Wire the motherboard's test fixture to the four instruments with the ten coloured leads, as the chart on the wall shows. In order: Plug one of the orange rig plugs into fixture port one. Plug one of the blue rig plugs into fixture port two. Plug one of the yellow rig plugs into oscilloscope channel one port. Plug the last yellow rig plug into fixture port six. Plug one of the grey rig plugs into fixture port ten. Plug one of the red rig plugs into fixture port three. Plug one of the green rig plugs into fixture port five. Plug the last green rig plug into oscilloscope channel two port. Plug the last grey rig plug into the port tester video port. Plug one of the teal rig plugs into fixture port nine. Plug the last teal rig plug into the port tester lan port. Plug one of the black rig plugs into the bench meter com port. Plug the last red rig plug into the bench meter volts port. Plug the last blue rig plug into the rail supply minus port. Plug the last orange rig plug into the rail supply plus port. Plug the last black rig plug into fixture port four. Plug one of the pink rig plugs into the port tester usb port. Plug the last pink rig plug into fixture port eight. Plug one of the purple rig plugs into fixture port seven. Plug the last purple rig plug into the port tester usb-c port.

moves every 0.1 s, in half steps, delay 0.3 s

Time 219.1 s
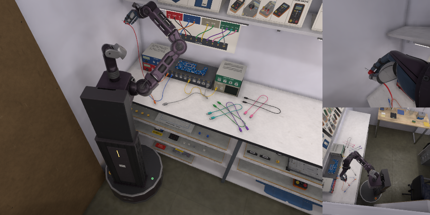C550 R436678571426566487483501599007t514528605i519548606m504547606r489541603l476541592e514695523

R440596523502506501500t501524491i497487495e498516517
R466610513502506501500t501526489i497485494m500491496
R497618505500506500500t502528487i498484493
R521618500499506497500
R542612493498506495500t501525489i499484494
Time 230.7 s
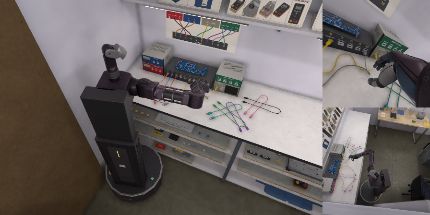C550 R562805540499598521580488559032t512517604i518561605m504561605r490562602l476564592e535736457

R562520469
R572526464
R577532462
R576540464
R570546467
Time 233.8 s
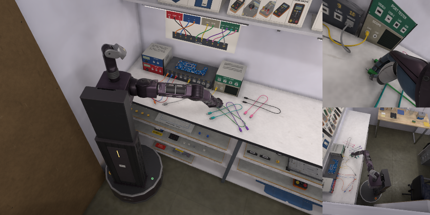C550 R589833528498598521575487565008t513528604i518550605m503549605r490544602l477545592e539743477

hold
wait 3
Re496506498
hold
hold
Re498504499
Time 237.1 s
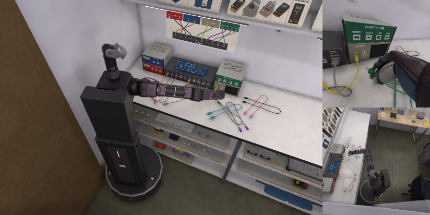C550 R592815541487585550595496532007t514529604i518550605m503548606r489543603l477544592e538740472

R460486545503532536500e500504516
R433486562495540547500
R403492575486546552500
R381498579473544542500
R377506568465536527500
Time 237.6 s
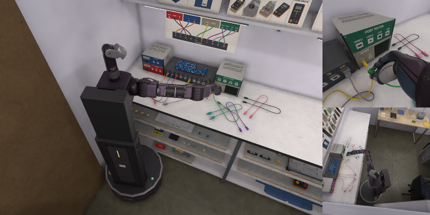C550 R587811550479578559598517511007t514529604i518550605m503548606r489543603l477544592e539740474

R396508551467522512500
R418512535472514501500
R428512529476508498500
R427514527477508497500
R417518528473506490500
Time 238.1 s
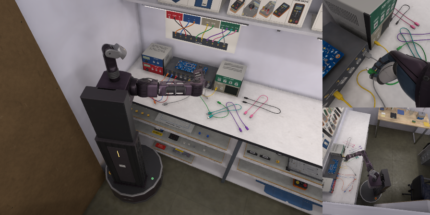C550 R561811567474582552585545471007t514529604i518550605m503548606r489543603l477544592e539743488

R409522531473504483500
R405524533475504480500e467502600
R429518526484504483500e471480584
R466506513e483476548
hold
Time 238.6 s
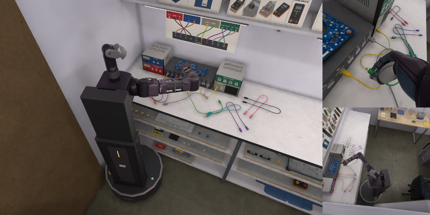C550 R543815574483592534585532457007t514529604i518550605m503548606r489543603l477544592e535748504

hold
hold
hold
hold
hold
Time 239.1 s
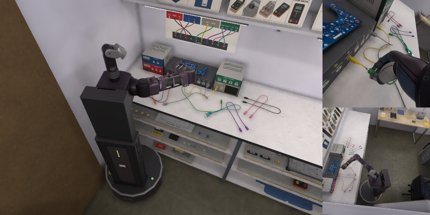C550 R535818577490596528586522454007t514529604i518550605m503548606r489543603l477544592e532745515

R491484486e505478496
R484470478e507462490
R484468505497500496500e494460520
R486484538494500494500e474476552
R482520547491498491500e461496572
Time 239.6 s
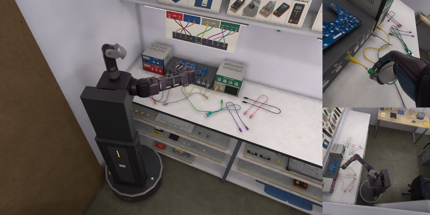C550 R534817577490596528586522454007t514529604i518550605m503548606r489543603l477544592e532744515

R473548529491498491500e461510561
R473556504e474520540
R478542490497500496500
R488524489
hold
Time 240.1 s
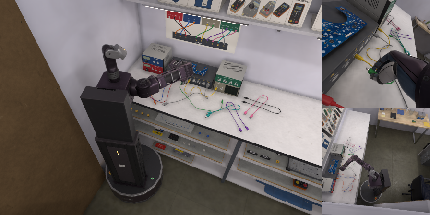C550 R530818582495597523587516454007t514529604i518550605m503548606r489543603l477544592e527739526

hold
hold
R504498514
R510498528503500499500
R514498542
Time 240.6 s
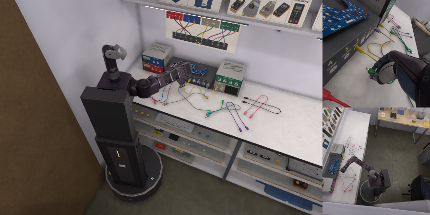C550 R528824581496597522588514454007t513529604i518550605m503548606r489543603l477544592e525742528

R517498548503498499500
R518498543
R513498534
R510496524
R506498514
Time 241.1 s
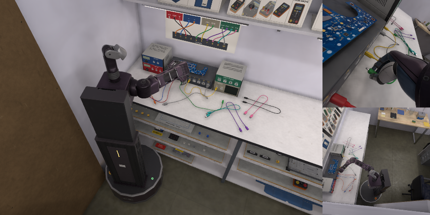C550 R531824589496597523588514455007t514529604i518550605m503548606r489543603l477544592e522743532

R502498508
R501498507
R502498505
R503500504
hold
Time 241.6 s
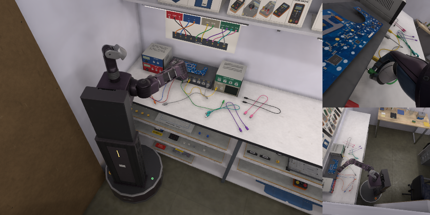C550 R534824594496597523588514455007t514529604i518550605m503548606r489543603l477544592e519745536

R501498503
hold
hold
hold
R500498504t504531484i499481492m501488495r500498499l500499500
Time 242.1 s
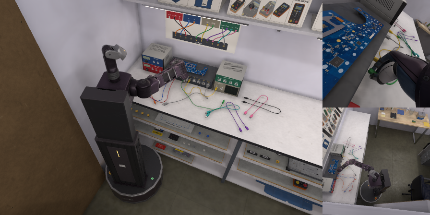C550 R534824595496597523588514455007t513529604i518550605m503548606r489543603l477544592e518746536

R503498506t504532482i498480491
R504500509t504533482m502488494
R506500510m502488494
R505498516
R501496519t505534482m500486494r501494497l500499500
R500496518
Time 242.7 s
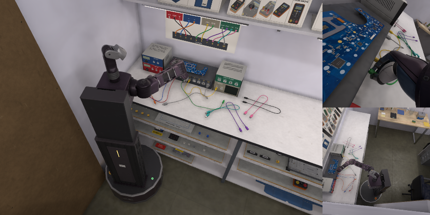C550 R535824595496597523588514455007t512530604i519549605m502548606r489543602l477543592e517746537

R500498516
hold
hold
hold
hold
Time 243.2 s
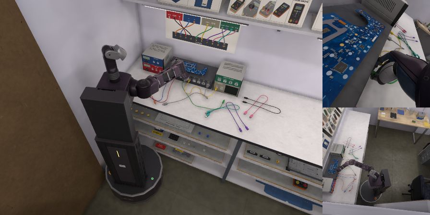C550 R536824596496597523588514454007t511529604i521549605m500548607r489543602l477542592e516747538

Re500510500
Re503520495
Re504526493
Rt506534483i495481492e504524488
R496500503t505524490i496487495m503492496r501502499l499505501
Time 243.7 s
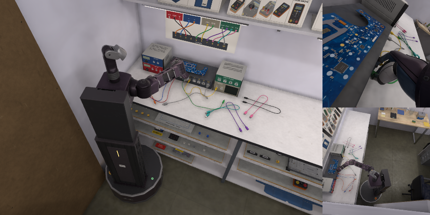C550 R536824597496597523588514454007t511529604i521549605m500548607r489543602l477542592e516747538

R495500497t503502498i497503499m503508499r500513500l498513501
R495500493t502485501i500513500m502515499r500521500l499522500
R495500493t501481501i500515500m501514499r501517500l501517499e504490500
R496496491t501482500i499515499m501511499r501512500e504486502
R497490489t500493500i499507500m501511500l502507499e505480498
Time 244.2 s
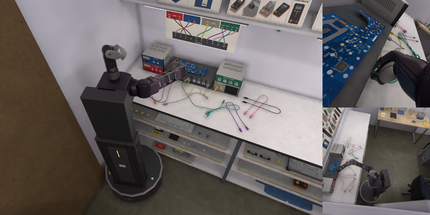C550 R535824597496597523588514455010t512529604i519552606m502552606r489551602l475550593e518751535

R498482487i499502500m501510500r500502500e508476498
R499472486t500501500i500499500m501509500l500503500e513466489
R494466474500496504500e525460475
R489464458502490510500m500499501e540458455
R486460433505488516500m499496501
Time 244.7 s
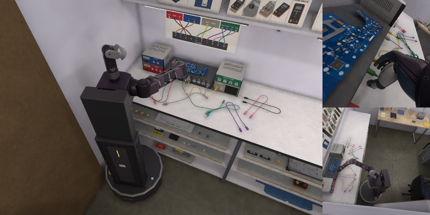C550 R535822595497597523588514455043t513512605i518567606m504568605r490566602l477568592e519747534

R487458409508488520500m499495500
R494462384514492521500
R502468365520494518500
R508478357520494506500
R511484361512492495500
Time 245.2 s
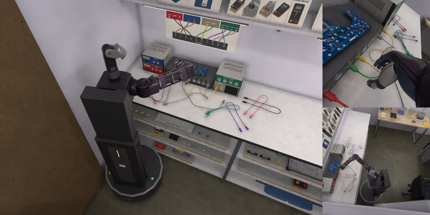C550 R532813580484595527589525463041t513513604i518566605m503566605r490566602l477568592e530738520

R506490404503494490500
R504496450499496493500
R501500480497496494500
R503502486
R502500483497498496500
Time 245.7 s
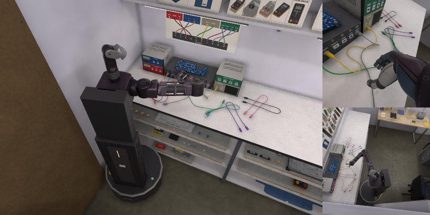C550 R534808550482591536591530470040t513513604i518566605m503566605r490566602l477568592e539739483

R501500480497498496500
R500498482497498494500
R500500482497498494500
R500500484498498495500e499510481
R500500482497498496500
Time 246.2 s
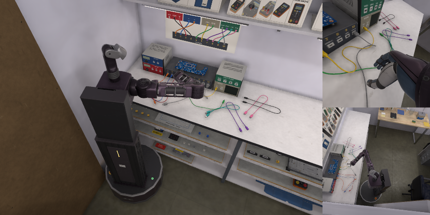C550 R535809546484593534592526472040t513513604i518566605m503566605r490566602l477568592e539739478

R500500482497498496500
R502500483498496495500
R502500483498496495500e500496484
R502498483498498495500e499496486
R500498482498498495500e500496487
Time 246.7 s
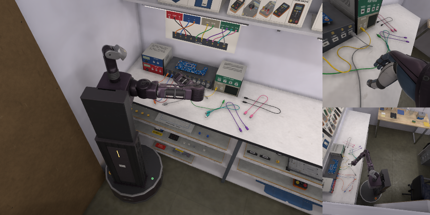C550 R535809542487594531594522473040t513513604i518566605m503566605r490566602l477568592e539741474

R502500479497496494500
R505500464492494489500
R508500452488492484500
R507502445485490481500e497462485
R506502451484490483500e496452503
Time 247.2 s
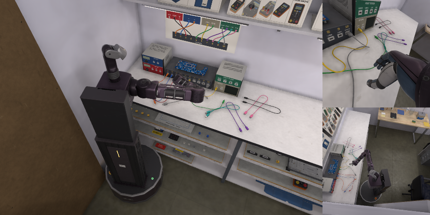C550 R536809537491595529596516476040t513513604i518566605m503566605r490566602l477568592e538740471

R506500460485492485500e500452509
R502500474491494491500e499464511
Re499486502
hold
hold
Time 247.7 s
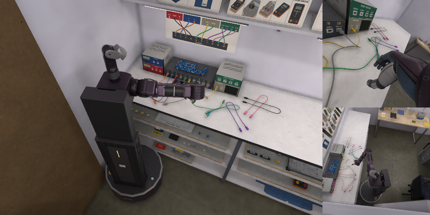C550 R539809526501598520598503481040t513513604i518566605m503566605r490566602l477568592e538731468

hold
R497496501
R497484501e500484500
R497468501e500466500
R498454499e500454500
R498444499e499446497
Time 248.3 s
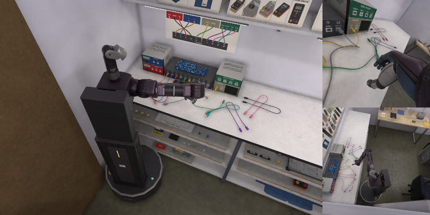C550 R539809524502598518599501483040t513513604i518566605m503566605r490566602l477568592e538730469

R499442502e499444497
R499448502e500448500
R497452501e500450500
R497454501e500452500
R497454501e500454500
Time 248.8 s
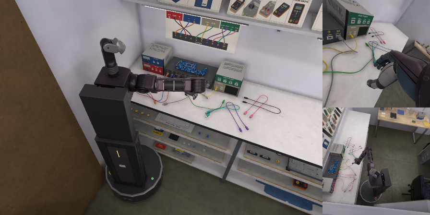C550 R539796524502598518599501483040t513513604i518566605m503566605r490566602l477568592e537719468

R499452502e500452500
R497458501e501456503
R497472501e502466505
Re501486503
hold
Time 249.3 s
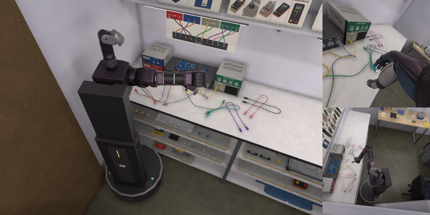C550 R539785524502598518599501483040t513513604i518566605m503566605r490566602l477568592e537707468

hold
hold
hold
hold
B498496505
B493488514
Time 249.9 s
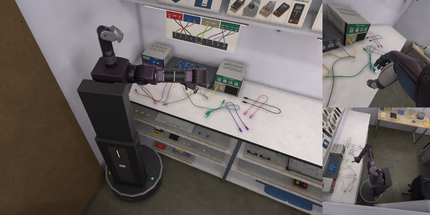C550 R539783524502598518599501483040t513513604i518566605m503566605r490566602l477568592e538703469

B487478526
B481468538
B477458548
B473451556
B471447562
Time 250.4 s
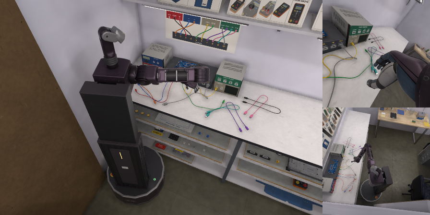C550 R541783526502598518599501488040t513513604i518566605m503566605r490566602l477568592e542703470

B470444566
B470443566
B469443567
B471447562
B473451557
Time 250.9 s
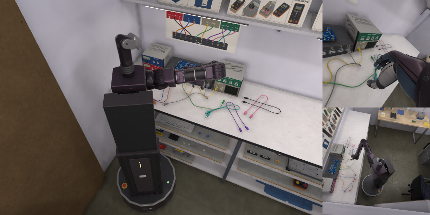C550 R552783533497598518599501510040t513513604i518566605m503566605r490566602l477568592e563703478

B477458549
B481466540
B486475529
B492486517
hold
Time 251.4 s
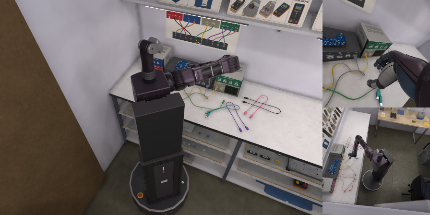C550 R561783542493598517595501531040t513513604i518566605m503566605r490566602l477568592e584703492

hold
hold
hold
hold
R514512492t500501500r500496500l500496500
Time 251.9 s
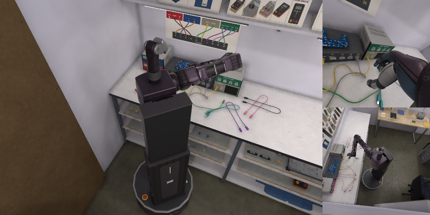C550 R561782544493598517594501535040t513513604i518566605m503566605r490566602l477568592e589703496

R526524482t500510499i500495500m500498500
R545538470t500505500m500496500r500496500
R560550463t500510499i500495500m500497500
R576562456t502520495i499489498m500493499l500499500
R583568451t500503500i500498500m500499500
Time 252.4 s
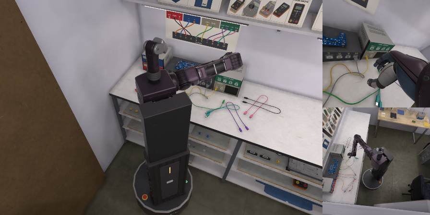C550 R565786542493598517594501535034t513517604i518563605m503565605r490563602l477564592e589702495

R577562453t499492501i500503500
R564552458m500502501
R547538469
R532526480
R515514491
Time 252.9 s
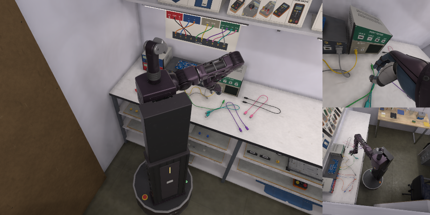C550 R584801531492598517594501535025t513523604i518559605m503561605r490561602l477563592e589700494

hold
hold
hold
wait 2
R497498502
hold
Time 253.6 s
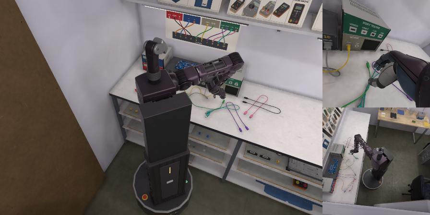C550 R590806527493598517594501535031t512518604i518561605m503561605r490561602l477563592e589702494

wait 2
R496500500
R490502504500498500500
R479506511500492500500
R465510519498488501500
R450514526499482503500e496522517
R438518529499480503500e495526522
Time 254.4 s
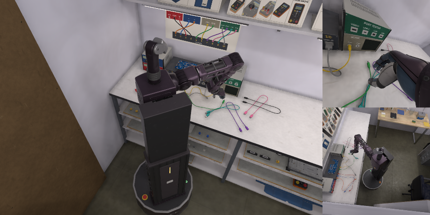C550 R589806528492598517593501536031t512518604i518561605m503561605r490561602l477563592e589702494

R425522527499476506500e494538520
R414524527499474506500e494546518
R408522526501474506500
R408522522501476506500
R412516521502478508500
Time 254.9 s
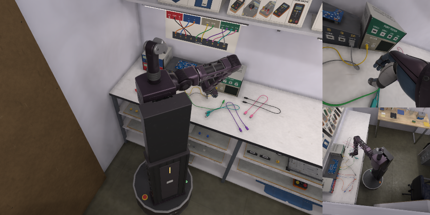C550 R577810534488598514587504549031t512518604i518561605m503561605r490561602l477563592e588708498

R422512515504482507500e498558485
R435506509505486504500e501558471
R454502505506492501500e504556460
R471494506507496500500e505548455
R491488505507500496500e506538449
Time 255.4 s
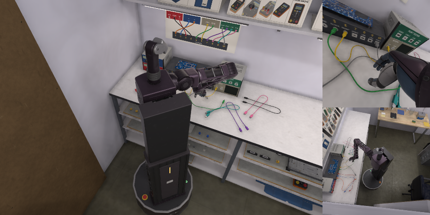C550 R554815540480597513575507566031t512518604i518561605m503561605r490561602l477563592e587722499

R511484503507502493500e506530445
R526480500507506489500e507524442
R540478496506508487500e507516442
R548476494505510485500e507510442
R550476493503510486500e505504447
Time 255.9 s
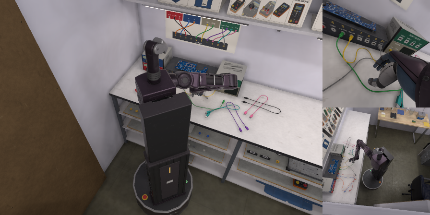C550 R551813541482597517574502567031t512518604i518561605m503561605r490561602l477563592e588733487

R547476492503508486500e503500456
R540480492502506487500e503498463
R531484493503506489500
R518490496
hold
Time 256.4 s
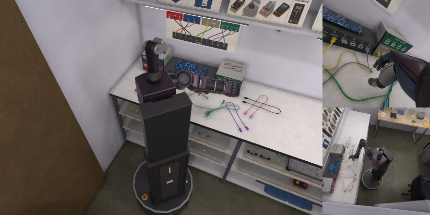C550 R563807539495598521578491562031t512518604i518561605m503561605r490561602l477563592e589735474

R500500500499500498500
hold
hold
hold
R513502499e497506480
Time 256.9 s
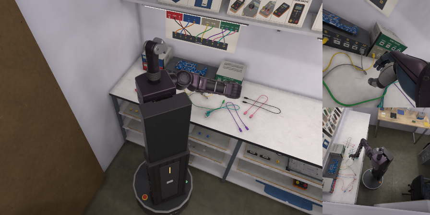C550 R567806538499598521579488560031t512518604i518561605m503561605r490561602l477563592e590734470

R530506496e495512458
R551512492e491518440
R565516491e485524434
R581524490e479530428
R590530489e475536436
R591536488e470542448
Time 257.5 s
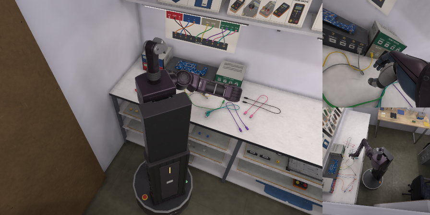C550 R571807538499598521579488560031t512518604i518561605m503561605r490561602l477563592e589736464

R587542489e465550463
R569548493e469550479
R548550494
R525544499
R512532500
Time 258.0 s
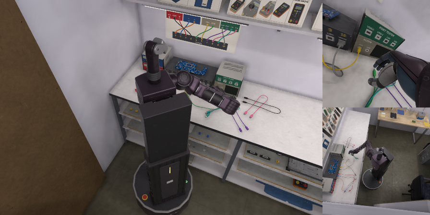C550 R594815534498598521579489560031t512518604i518561605m503561605r490561602l477563592e583745450

R501518502
hold
hold
hold
R504482502
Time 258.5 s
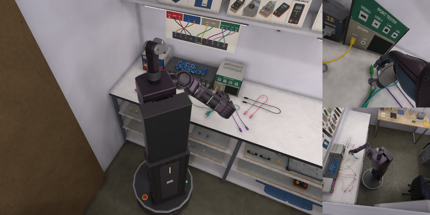C550 R601824534499598521579488560031t512518604i518561605m503561605r490561602l477563592e579752451

R514462503500502500500
R537448507505508504500
R561448512512516509500
R587452519525534513500e499502506
R597460520532552518500e483534510
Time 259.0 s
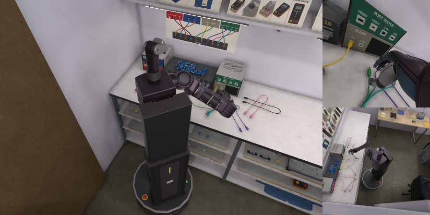C550 R603820534499598521580488559031t512518604i518561605m503561605r490561602l477563592e580750450

R583476517533568515500e465564519
R558490514526576508500e454580536
R517506508510580501500e444588551
R482514504494578499500e444580565
R463516501488562500500e457556559
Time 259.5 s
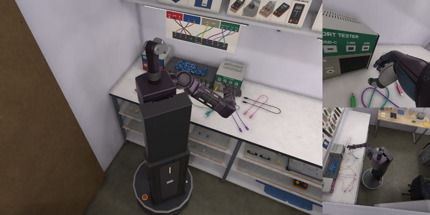C550 R623811538500591543597489522031t512517604i518561605m503561605r490561602l477563592e579752452

R462512500487540501500
R466512498487526501500
R471508502487522501500e469528538
R473506502488520500500e399576565
R467512497486522504500e362586580
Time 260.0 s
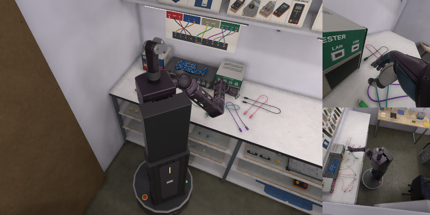C550 R621813538520592534596489473031t512517604i518561605m503561605r490561602l477563592e569767464

R454526491481524507500e360566593
R444536492476528507500e374536604
R444544492479524508500e392518595
R457542496487514506500e425506561
R476530496e460500530
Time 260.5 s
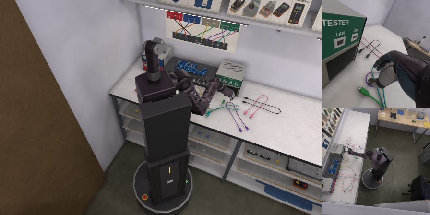C550 R613817537521596518589489457031t512517604i518561605m503561605r490561602l477563592e547781479

R491516496e483500510
hold
hold
hold
R501508506500498500500t501505501i500496501m500495500r500495500l500495500
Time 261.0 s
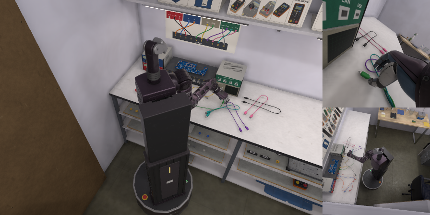C550 R606825536519598509586488450031t512517604i518561605m503561605r490561602l477563592e530784493

R505518511500496500500
R507528512500496500500t500505500i500496500m500495500r500494500l500495500e505494516
R506530510500496500500t500506500i500493500m500495500r500494500l500495500e499492522
R502530508t500505500m500495500r500494500l500495500
R499524506t500504500i500494500m500495500r500494500l501494500
R498514501t500505500i500493500m500495500r500494500l501494500
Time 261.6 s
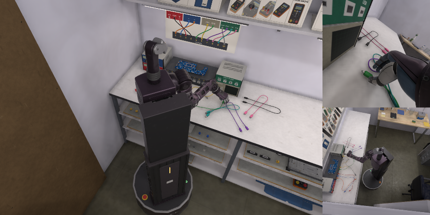C550 R607828538519598509587488452023t513522605i518558606m503557605r490556602l476558592e531783494

R499508498t500505500i500494500m500495500r500494500l500494500
R499508498t500500499i500499500m500494500r500494500l500494500
Rt501507498i500495498m500498499l500495500
Rt502518494i499489496m500494497r500497500l500496500
Rt503527489i499484494m501493496r500497500l500497500
